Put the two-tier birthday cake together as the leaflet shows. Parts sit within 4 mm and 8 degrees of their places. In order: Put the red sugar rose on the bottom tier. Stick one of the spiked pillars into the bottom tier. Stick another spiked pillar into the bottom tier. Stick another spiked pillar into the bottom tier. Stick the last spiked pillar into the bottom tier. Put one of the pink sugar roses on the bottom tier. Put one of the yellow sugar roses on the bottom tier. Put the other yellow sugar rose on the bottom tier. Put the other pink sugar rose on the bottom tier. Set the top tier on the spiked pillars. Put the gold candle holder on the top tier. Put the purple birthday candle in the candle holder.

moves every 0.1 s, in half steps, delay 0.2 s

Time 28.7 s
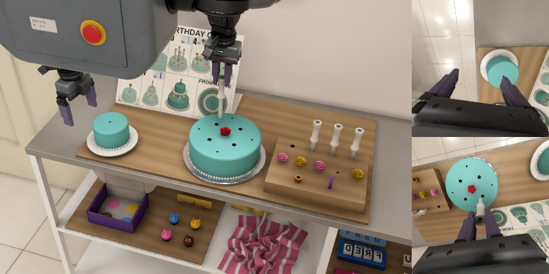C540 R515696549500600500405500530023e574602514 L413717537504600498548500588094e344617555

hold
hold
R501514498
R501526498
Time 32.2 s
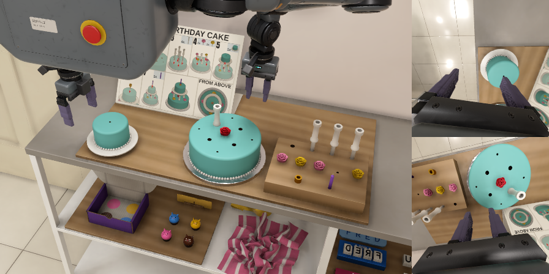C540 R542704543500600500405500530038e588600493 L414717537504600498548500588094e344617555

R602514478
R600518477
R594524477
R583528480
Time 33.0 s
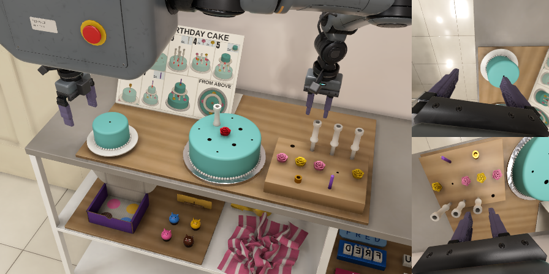C540 R586712533500600500405500530038e594597475 L414717537504600498548500588094e344617555

R500500500
hold
hold
hold
R498522499e497504518
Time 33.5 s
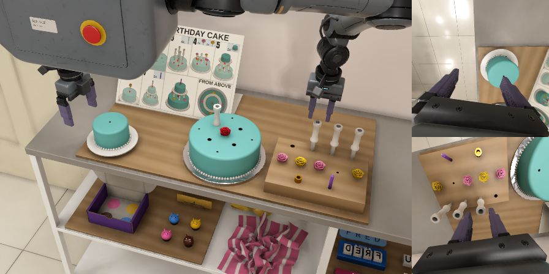C540 R587714533500600500405500530038e593598475 L414717537504600498548500588094e344617555

R498544501e493512525
R499544502e492518521
R500534500e492520512
R501518498
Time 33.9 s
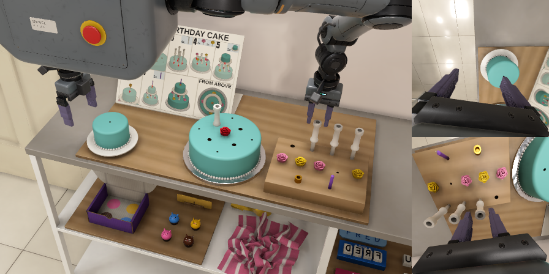C540 R586719533500600500405500530038e593600478 L414717537504600498548500588094e344617555

hold
hold
R502500501500500500481
hold
hold
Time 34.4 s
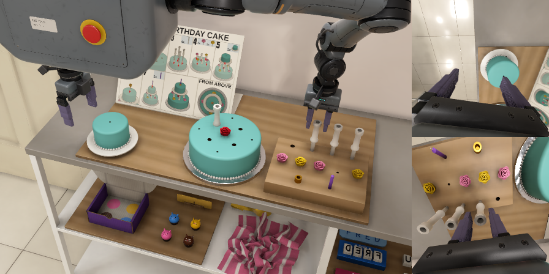C540 R586724533500600500405500530038e592602480 L414717537504600498548500588094e344616555

hold
hold
hold
R500496500
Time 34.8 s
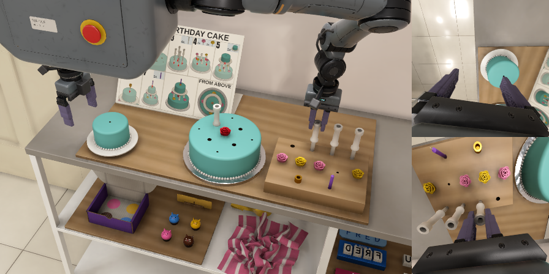C540 R587724533500600500405500530023e591602480 L414717537504600498548500588094e344616555

R500476500
R500454500
R500436500
R494426500
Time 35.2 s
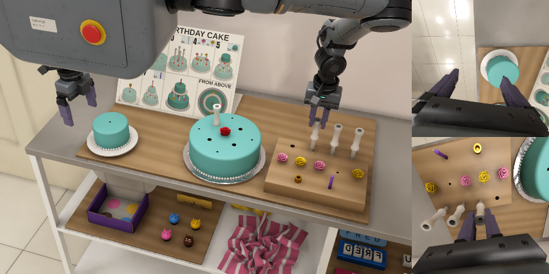C540 R586720533500600500405500530023e592601479 L414717537504600498548500588094e344616555

R475424501
R450430500
R425442499
R409452498e501484511
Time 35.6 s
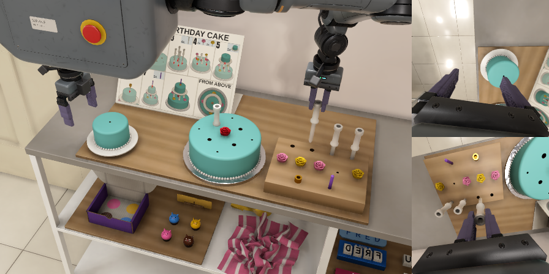C540 R584706533500600500405500530023e594595473 L414717537504600498548500588094e344616555

R399464498
R396472499
R394478498
R394484498
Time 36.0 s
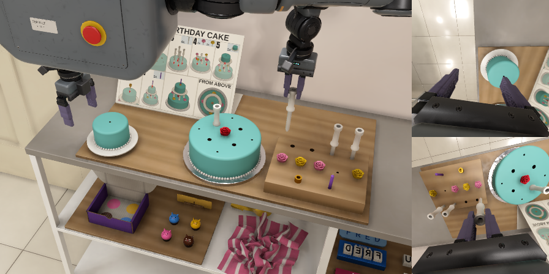C540 R565695532500600500405500530023e595592474 L414717537504600498548500588094e344617555

R392490498
R392494498e474512576
R392498500e465514586
R396502499e457510590
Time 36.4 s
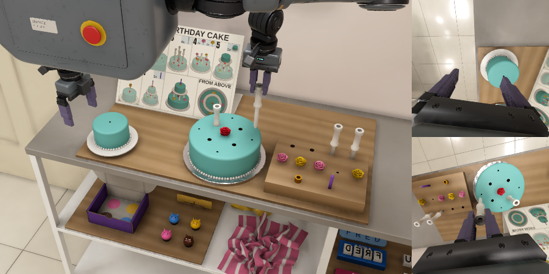C540 R538691531500600500405500530023e591594486 L414717537504600498548500588094e344617555

R415508498e457512575
R437512500e465524550
R447516497e469566520
R452518499e470598497
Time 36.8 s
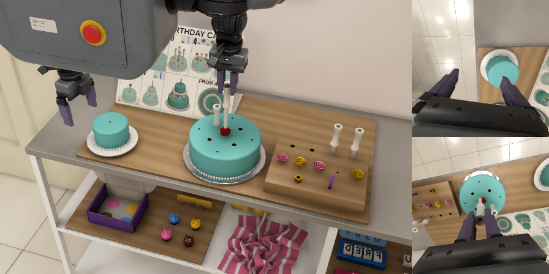C540 R519691531500600500404500530023e582597505 L414717537504600498548500588094e344617555

R465528500e473580494
R479528500e479544500
R491514502
R498504499
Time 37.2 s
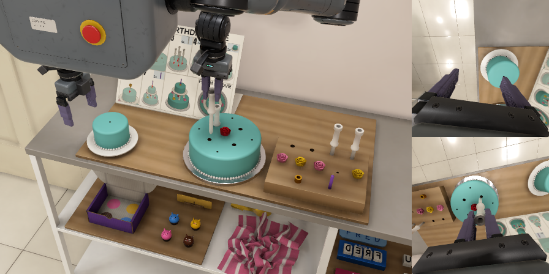C540 R508697531500600500405500530023e576613506 L414717537504600498548500588094e344617555

hold
hold
R500512500e498494506
R501524498e498492508
R499528498e498502501
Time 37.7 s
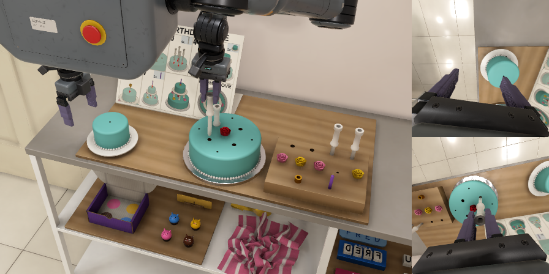C540 R508698531500600500405500530023e574615507 L414717537504600498548500588094e344617555

R500528500e496518491
R500544500
R500562500
R500570500
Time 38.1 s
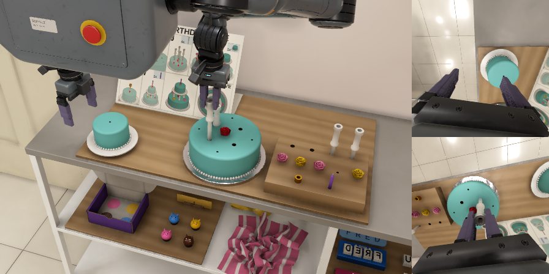C540 R508704530500600500405500530023e574616507 L414717537504600498548500588094e344617555

R500566500
R500546500
R500526500
R502512501
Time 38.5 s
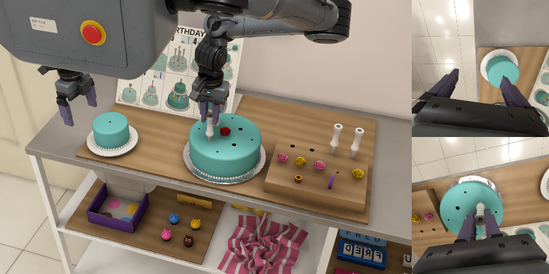C540 R508718531500600500405500530023e572623504 L414717537504600498548500588094e344617555

hold
hold
hold
hold
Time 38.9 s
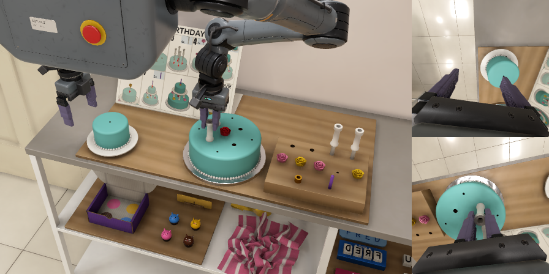C540 R508722530500600500405500530023e571625503 L414717537504600498548500588094e344617555

R500500500500500500515
hold
hold
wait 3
R500488500
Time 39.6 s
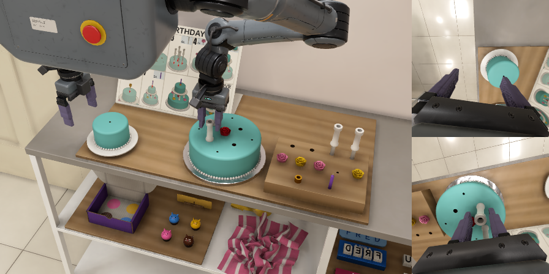C540 R508722530500600500405500530038e571625503 L414717537504600498548500588094e344617555

R500468500
R508458500
R523458498e520470497
R549462498
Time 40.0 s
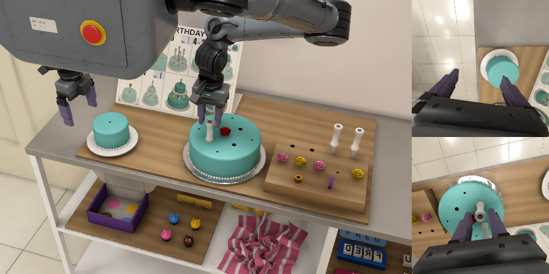C540 R508717531500600500404499530038e572624503 L414717537504600498548500588094e344617555

R575468499
R593476496
R599484496
R601490496
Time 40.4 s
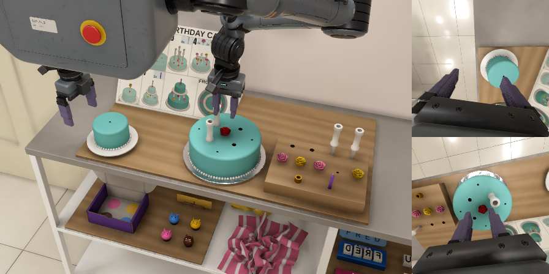C540 R518710530500600500405500530038e580616498 L414717537504600498548500588094e344617555

R601492496
R601494496e526462447
R601498496
R601500496
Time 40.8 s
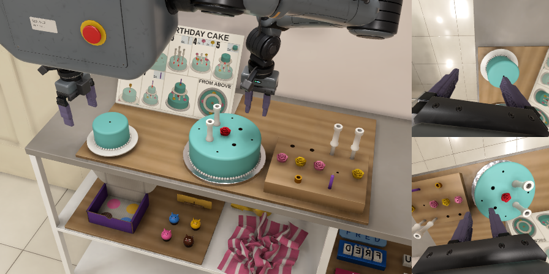C540 R543707530500600500405500530038e589608483 L414717537504600498548500588094e344617555

R601502496
R601502498
R601504496
R601508496
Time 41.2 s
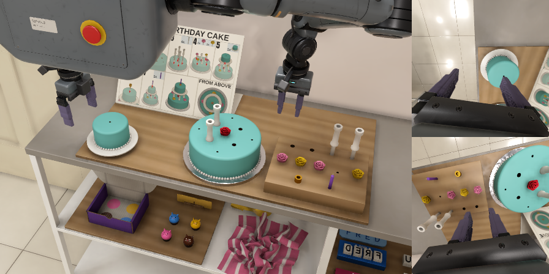C540 R566707529499600500405499530038e593602472 L414717537504600498548500588094e344617555

R599510496
R595512496
R588516497e500496506
R565520498
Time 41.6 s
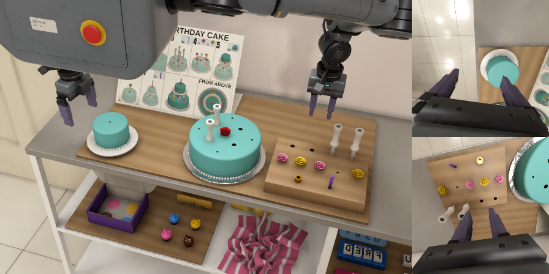C540 R589709529499600500405499530038e594599467 L414717537504600498548500588094e344617555

R537522500501500498500
R513520498
R502510499
hold
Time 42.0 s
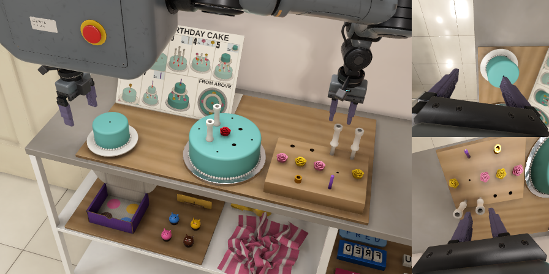C540 R601714528500600500405500530038e594600469 L414717537504600498548500588094e344617555

hold
hold
R499522502
R499542502
R498544501
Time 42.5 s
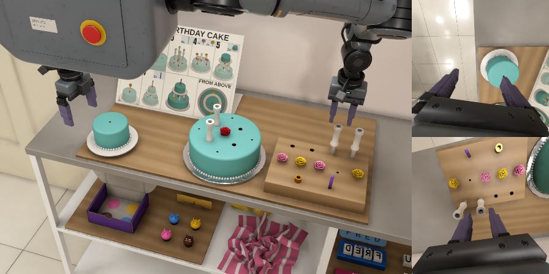C540 R601714528500600500405500530038e594600469 L414717537504600498548500588094e344617555

R499534502
R500520500
hold
hold
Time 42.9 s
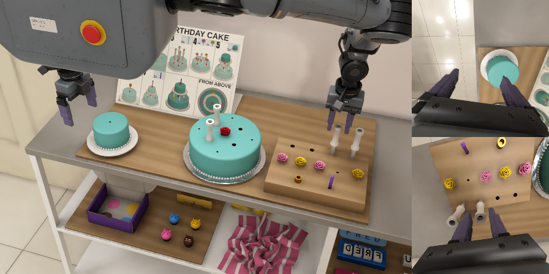C540 R601723529500600500405500530038e592605473 L414717537504600498548500588094e344617555

R502498501500500500481
hold
R500500500
hold
hold
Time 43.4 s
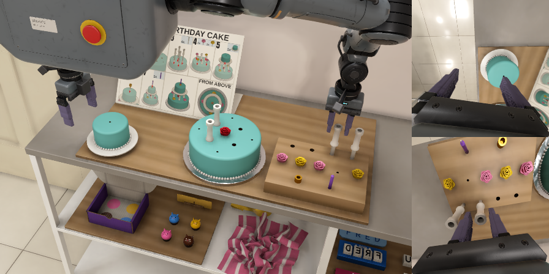C540 R601724529500600500405500530038e592605473 L414717537504600498548500588094e344617555

hold
R500496500
R500480500
R500458500
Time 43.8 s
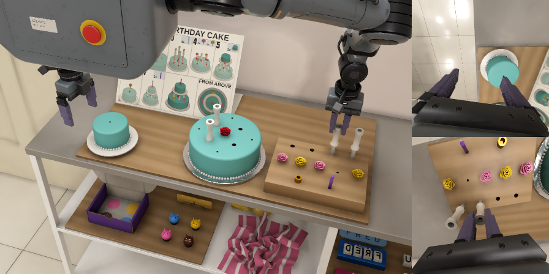C540 R601724528500600500404500530023e592605473 L414717537504600498548500588094e344617555

R500442500
R498438499
R484440504
R464448508
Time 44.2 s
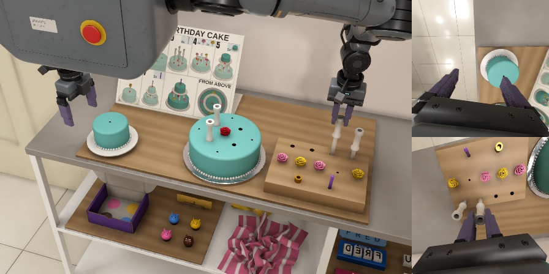C540 R601714528500600500405500530023e594601470 L414717537504600498548500588094e344616555

R440456514
R420462518
R408468521e499496516
R406474523e498498529
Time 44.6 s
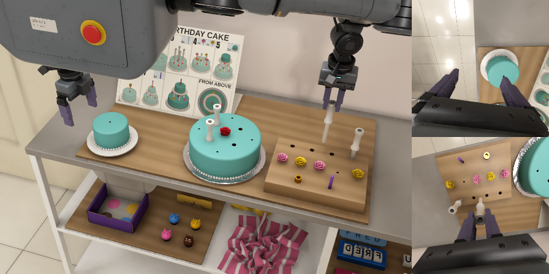C540 R591702530500600500405500530023e595597466 L414717537504600498548500588094e344617555

R404480522e496504536
R404484522
R404488522
R404490522
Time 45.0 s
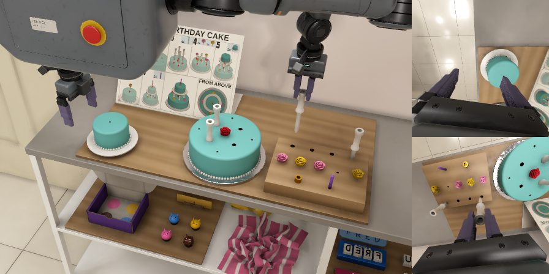C540 R570697535500600500405500530023e594597472 L414717537504600498548500588094e344617555

R402492521
R402496521e477508570
R408502521e474500574
R419506520e471500571
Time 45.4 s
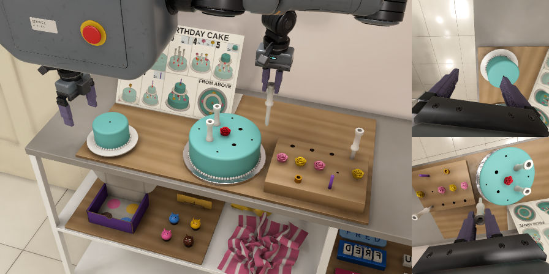C540 R548695540500600500405500530023e591601484 L414717537504600498548500588094e344617555

R442514512e476498553
R467518507e485500531
hold
R498504499
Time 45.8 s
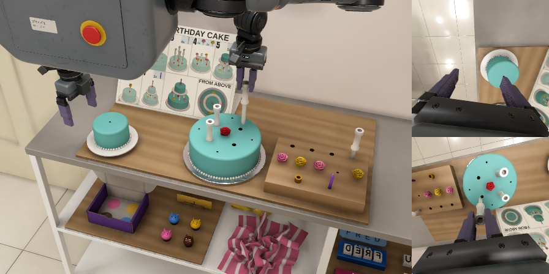C540 R532697543500600500404500530023e585601499 L414717537504600498548500588094e344617555

hold
hold
R500512500
R500524500
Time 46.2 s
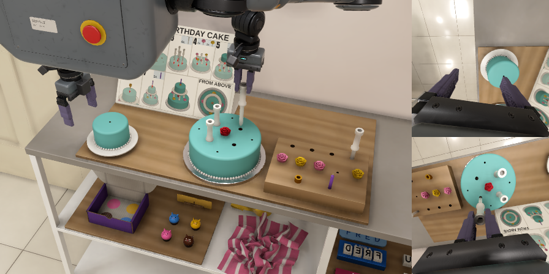C540 R532698543500600500405500530023e584601500 L414717537504600498548500588094e344617555

R498528499
R500530500
R500544500
R502562501
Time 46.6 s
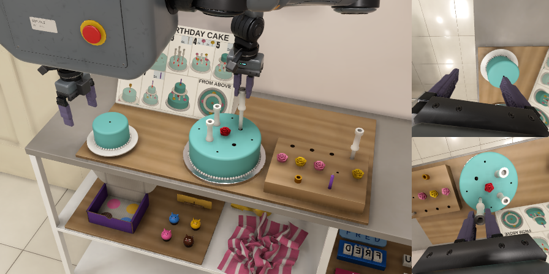C540 R531703543500600500404500530023e583604501 L414717537504600498548500588094e344617555

R500570500
R500564500
R500546500
R500528500e494508505
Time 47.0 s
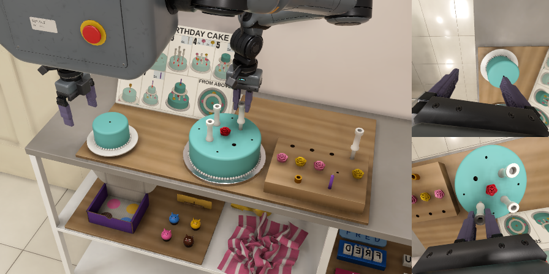C540 R531717543500600499404500530023e580610501 L414717537504600498548500588094e344617555

hold
hold
R500500500
hold
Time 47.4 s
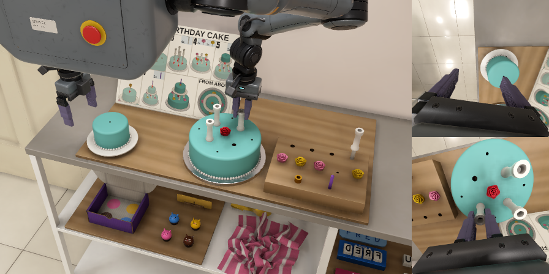C540 R532722543500600500404500530023e579613502 L414717537504600498548500588094e344617555

hold
R500500500500500500515
hold
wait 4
R500496500
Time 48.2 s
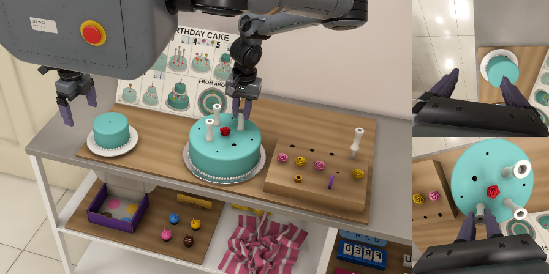C540 R532722543500600500405500530024e579613502 L414717537504600498548500588094e344617555

R500478500
R504460499
R520454495
R538456492
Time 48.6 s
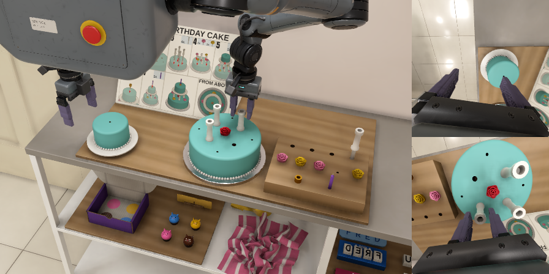C540 R531720543500600500404500530038e579612502 L414717537504600498548500588094e344617555

R565464484
R588474478
R599482475e536462435
R601488475
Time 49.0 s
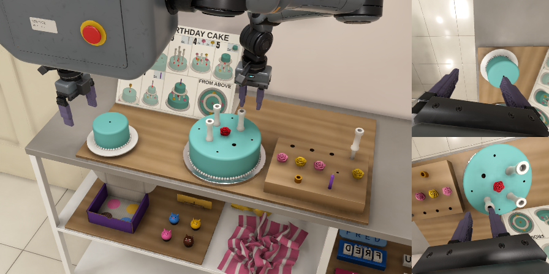C540 R540710541500600500404500530038e585606495 L414717537504600498548500588094e344617555

R601492475
R601496475
R603498476
R603500476
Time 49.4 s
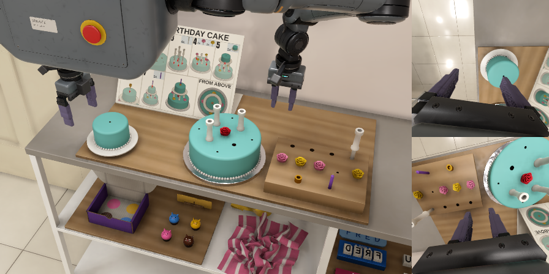C540 R560708537500600500405500530038e592599481 L414717537504600498548500588094e344617555

R601502475
R599506475
R599508475e503492482
R601510475e502492492
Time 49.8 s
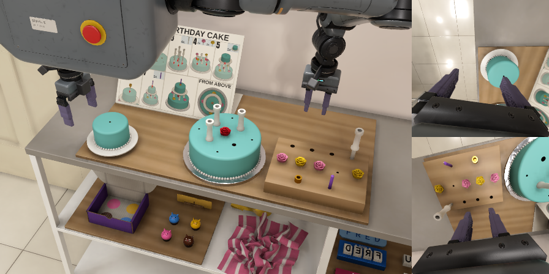C540 R585707531500600500404500530038e594596471 L414717537504600498548500588094e344617555

R596514478
R581518480
R551522488
R526524495
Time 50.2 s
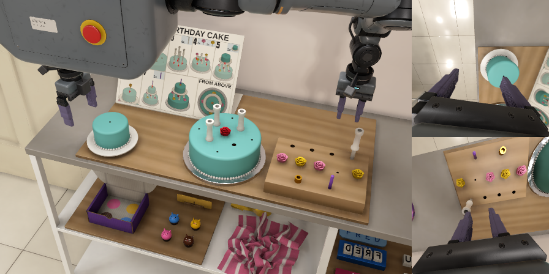C540 R608710526500600500404500530038e595595468 L414717537504600498548500588094e344617555

R509516498
hold
hold
R500522500
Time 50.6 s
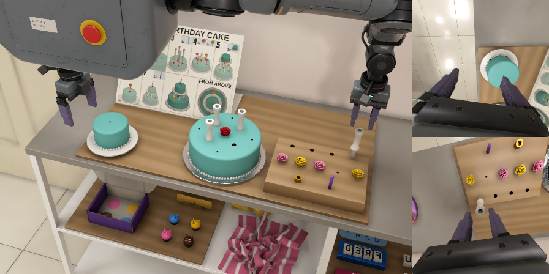C540 R615714524500600500404500530038e594598470 L414717537504600498548500588094e344617555

R500544500
R498546499
R500534500
R502518501
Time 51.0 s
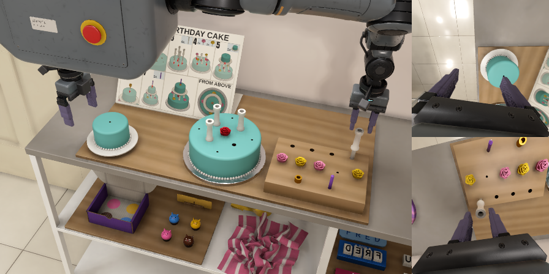C540 R615719524500600500405500530038e593600473 L414717537504600498548500588094e344617555

R500506500
hold
R500500500500500500481
hold
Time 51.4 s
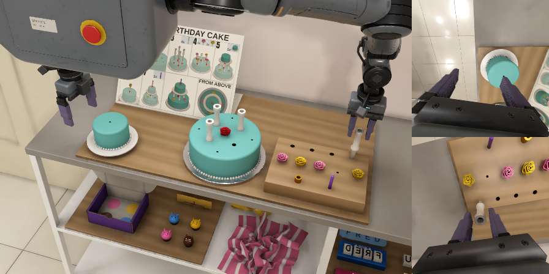C540 R615724524500600500405500530038e592603475 L414717537504600498548500588094e344617555

hold
hold
hold
hold
R500496500
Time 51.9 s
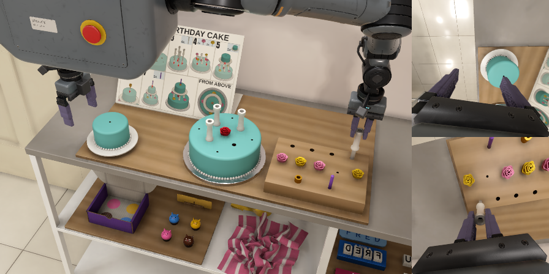C540 R615724524500600500405500530023e592603475 L414717537504600498548500588094e344617555

R500476500
R500456500
R500442500
R496436501
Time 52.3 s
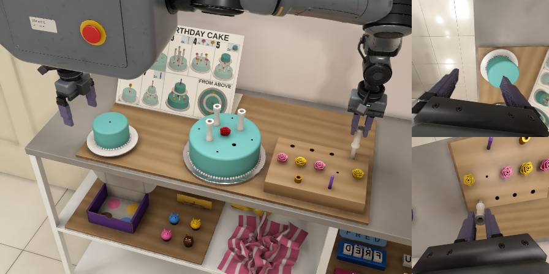C540 R615720524500600500405500530023e593602474 L414717537504600498548500588094e344617555

R477440500
R454448501
R427458502
R408466502e503482482
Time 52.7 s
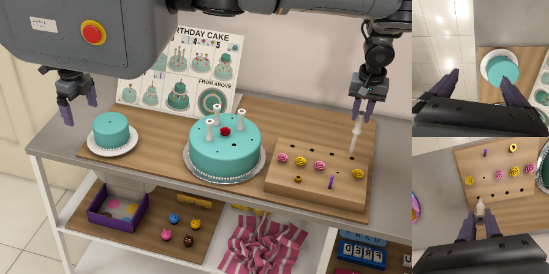C540 R613708524500600500405500530023e595595467 L414717537504600498548500588094e344616555

R399474502e501488488
R397478503e501494496
R396482501e500498506
R397484503
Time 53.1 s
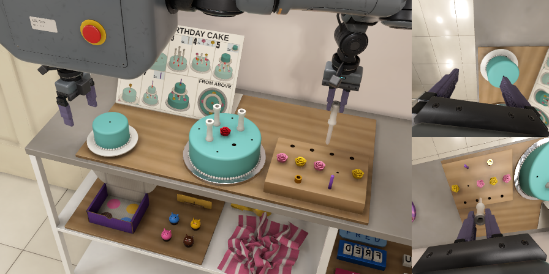C540 R594700524500600500404500530023e596592462 L414717537504600498548500588094e344616555

R397488503
R395490503
R395492503
R394494505e492514556
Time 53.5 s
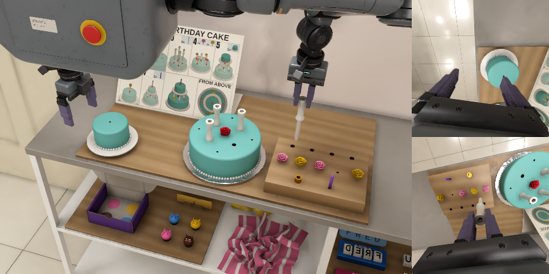C540 R568696525500600500405500530023e596592465 L414717537504600498548500588094e344617555

R395496503e489512566
R395496503
R398502501
R407508504
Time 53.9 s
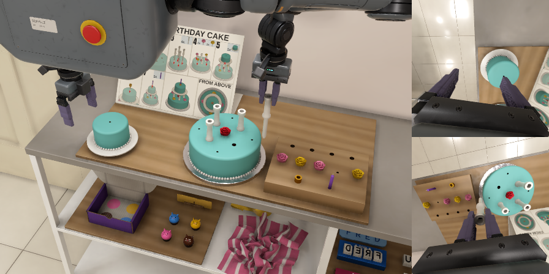C540 R544695525500600500404500530023e594595477 L414717537504600498548500588094e344617555

R435514502
R463516500
R486512498
R496504501
